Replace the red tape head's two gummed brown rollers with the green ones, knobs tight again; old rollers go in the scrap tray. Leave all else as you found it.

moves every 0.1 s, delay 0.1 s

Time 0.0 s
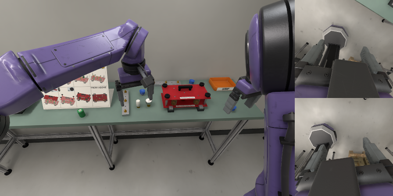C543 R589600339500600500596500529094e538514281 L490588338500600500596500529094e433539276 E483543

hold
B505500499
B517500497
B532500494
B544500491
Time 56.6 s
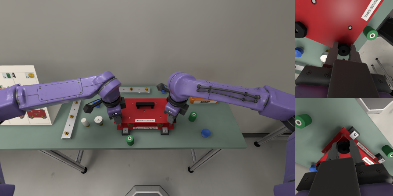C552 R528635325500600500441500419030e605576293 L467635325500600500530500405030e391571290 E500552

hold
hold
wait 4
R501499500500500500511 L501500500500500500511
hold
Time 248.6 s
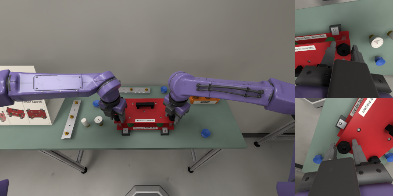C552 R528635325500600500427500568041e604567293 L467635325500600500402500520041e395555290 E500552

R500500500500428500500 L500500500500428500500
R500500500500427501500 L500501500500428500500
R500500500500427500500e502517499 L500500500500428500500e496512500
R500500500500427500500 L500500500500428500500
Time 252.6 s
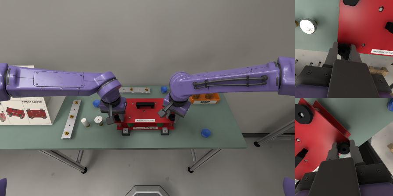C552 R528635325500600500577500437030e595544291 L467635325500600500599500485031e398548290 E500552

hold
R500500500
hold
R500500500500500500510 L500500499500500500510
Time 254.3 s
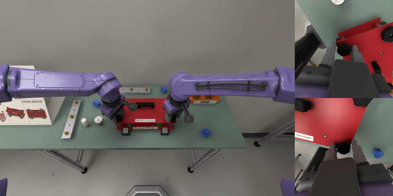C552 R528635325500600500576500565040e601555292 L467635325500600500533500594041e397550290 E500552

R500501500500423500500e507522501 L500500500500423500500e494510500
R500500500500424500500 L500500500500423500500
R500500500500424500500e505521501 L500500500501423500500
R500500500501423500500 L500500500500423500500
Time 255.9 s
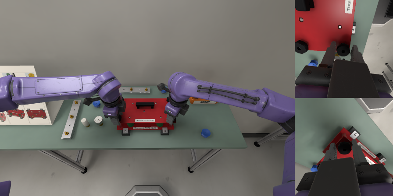C552 R528635325500600500448500415040e605579292 L467635325500600500499500400041e393561290 E500552

R500500500500467500460 L500500500500467500460
hold
hold
hold
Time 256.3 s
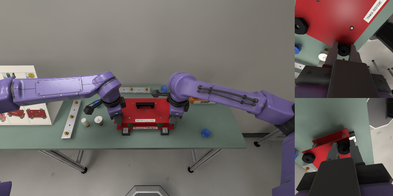C552 R528635325500600500485500401030e605582292 L467635325500600500537500407031e393563290 E500552

R500500500500502500500 L500500499500502500500
R500500500500521500500 L500500499500520500500
R500500500500545500500e500491501 L500500499500544500500
R500500501500565500500 L500500499500564500500
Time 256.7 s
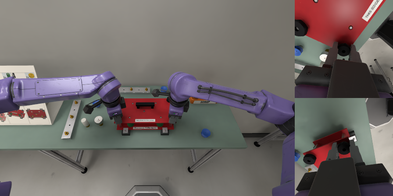C552 R528635325500600500474500403030e605581292 L467635325500600500527500404031e392562290 E500552

R500500501500574500500e500487501 L500500499500574500500
R500500501500576500500 L501500499500577500500
R500500501500577500500 L501500499500578500500
R501500501500577500500e500483501 L501500499500578500500e503493500
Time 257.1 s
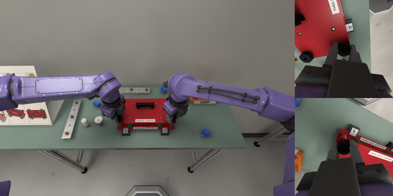C552 R528636325500600500411500454030e605577292 L467636325500600500448500415031e393560291 E500552

R501500501500578500500 L500500499500578500500
R501500501500578500500e499485500 L500500499500578500500
R501500501500577500500 L500500499500578500500
R501500501500577500500e498483500 L500500499500578500500
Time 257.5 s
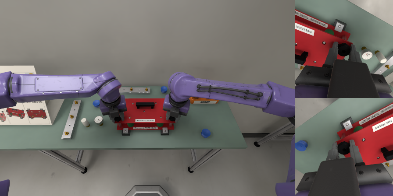C552 R528635325500600500409500541030e605571293 L467635325500600500401500488031e394557290 E500552

R501500501500577500500 L500500499500578500500
R501500501500578500500e496481500 L500500499500578500500
R501500501500578500500e495481500 L500500499500578500500
R501500501500578500500e495484500 L500500499500578500500
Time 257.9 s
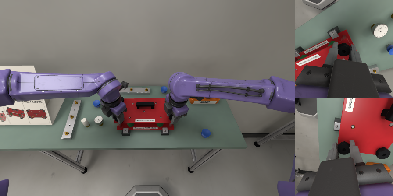C552 R528636325500600500474500597030e604564293 L467635325500600500428500570031e395554290 E500552

R502500500500577500500 L500500499500578500500
R502500500500577500500e494481499 L500500499500578500500
R501500500500577500500 L500500499500578500500
R501500500499577500500e492480499 L500500499500578500500
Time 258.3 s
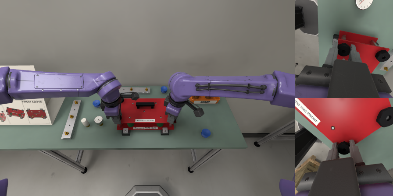C552 R528635325500600500559500581030e602558292 L467635325500600500509500600031e396552290 E500552

R501500500499578500500 L500500499500578500500
R501500500499577500500e491479498 L500500499500577500500
R501500500500577500500e490479498 L500500499500577500500
R501500499500577500500 L500500500500577500500
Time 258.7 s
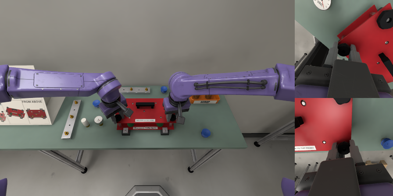C552 R528635325500600500600500504030e599551292 L467635325500600500584500555031e397550290 E500552

R501500499500576500500e487477497 L500500500500576500500
R500500500500557500500 L500500500500557500500
R500500500500533500500 L500500500500533500500
hold
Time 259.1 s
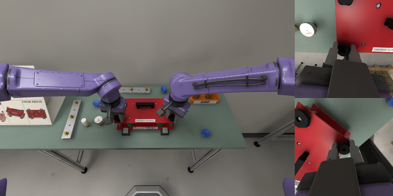C552 R528636325500600500574500433030e595544291 L467635325500600500598500480031e398548290 E500552

hold
hold
hold
R500500500500500500511 L500500499500500500510
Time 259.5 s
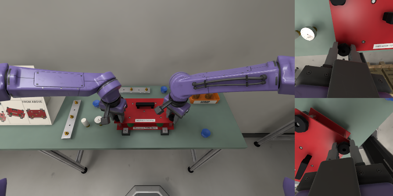C552 R528636325500600500570500428030e594543291 L467635325500600500597500474031e398548290 E500552

hold
hold
hold
R500500500500491500500 L500500500500491500500
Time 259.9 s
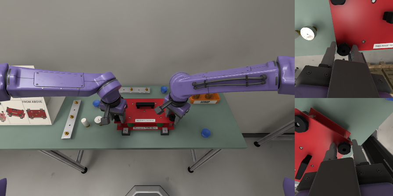C552 R528636325500600500569500428041e594543291 L467635325500600500597500474041e398548290 E500552

R500500499500468500500e508512501 L500500500500468500500
R500500500500445500500 L500500500500445500500
R500500500500430500500e514524503 L500500500500430500500
R501500500500425500500 L501499500500425500500
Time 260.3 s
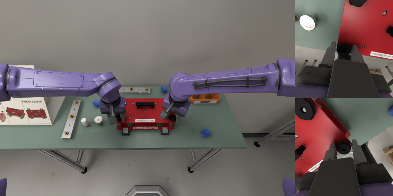C552 R528635325500600500592500460041e596545291 L467635325500600500599500513041e398548290 E500552

R500500500500424500500e511524503 L500500500500424500500
R500500500500423500500 L500500500500423500500
R500500500500423500500e509523502 L500500500500423500500
R500500500500423500500 L500500500500423500500
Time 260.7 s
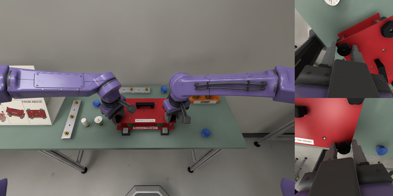C552 R528636325500600500589500546041e600553292 L467635325500600500553500585041e397550290 E500552

R501500500500423500500e507521501 L500500500500423500500
R501500500500423500500e508522500 L500500500500423500500
R500500500500423500500 L500500500500423500500
R500500500501423500500e505519500 L500500500500423500500
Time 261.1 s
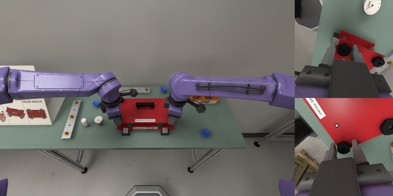C552 R528636325500600500520500598041e603560293 L467635325500600500467500594041e396552290 E500552

R500500500501424500500e504519500 L500500500500423500500
R500500500500424500500 L500500500500423500500
R500500500500423500500e503518500 L500500500500423501500
R500500500500423500500 L500500500500423501500
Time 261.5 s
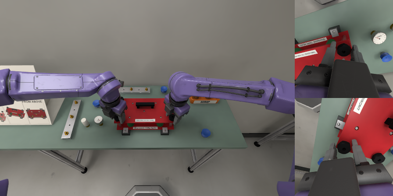C552 R528635325500600500436500577041e604566293 L467635325500600500406501534041e395554290 E500552

R500501500500423500500e503520499 L500500500500423500500e497511501
R500500500500423500500 L500500500500423500500
R500500500500423500500e502520499 L500500499500423500500e497507500
R500500500501423500500 L500500500500423500500e498510501
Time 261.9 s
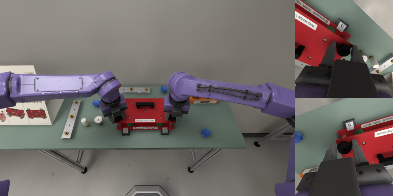C552 R528635325500600500400500498041e605572293 L467635325500600500415500448041e394557290 E500552

R501501500500423500500 L500500500500423500500
R501500500500423500500e502516498 L500500500500423500500
R500500500500423500500 L500500500500423501500
R500500499500433500500e500518498 L500500499500432500500
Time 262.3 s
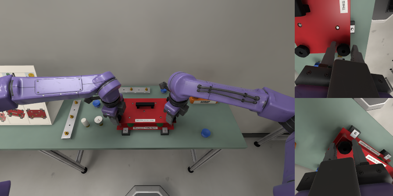C552 R528635326500600500439500421041e605578292 L467635325500600500487500401041e393560290 E500552

R500500499500455500500 L500500500500455500500
R500500500500478500460 L500500500500478500460
L500500500
hold
